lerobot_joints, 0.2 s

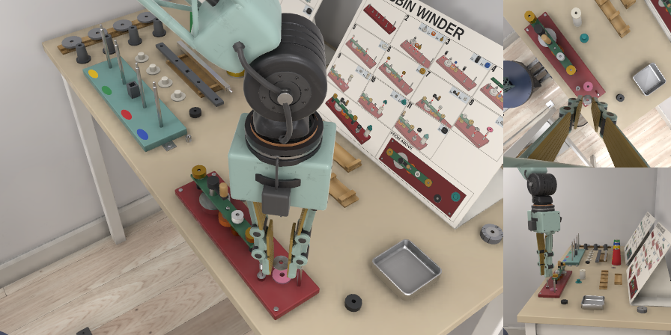R joints 37 37 100 0 42 -82, 656 -468 928, 1 -1 -100, 71 -71 1, 24. Torso joints 57. Camera 358 -846 1602, 39 59 -71, 83 -56 -1
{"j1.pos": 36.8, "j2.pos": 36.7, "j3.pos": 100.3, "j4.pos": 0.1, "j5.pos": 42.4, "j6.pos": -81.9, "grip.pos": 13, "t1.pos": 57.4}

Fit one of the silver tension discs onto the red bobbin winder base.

{"j1.pos": 35.5, "j2.pos": 35.7, "j3.pos": 103.6, "j4.pos": 0.0, "j5.pos": 40.7, "j6.pos": -80.6, "grip.pos": 11, "t1.pos": 57.3}
